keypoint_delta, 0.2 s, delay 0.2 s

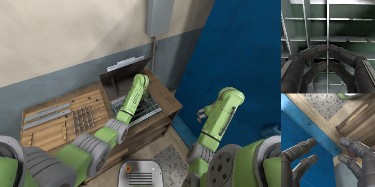R 417 661 287, 0 100 0, -97 0 22, 40, tips 18 -28 146, 18 28 147, -18 28 147, -18 -28 147. L 10 726 450, 2 100 2, -88 2 -48, 0, tips 19 5 146, 18 -7 146, -18 -6 146, -18 6 146. Base. Head 0 53. Camera 768, 0 80 60, 100 0 0

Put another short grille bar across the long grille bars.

R500500500504500499495500501t500500500i500500500m500500500r500500500 L500501500496500497504499501t500505499i500495499m500495499r500505499 B500500500
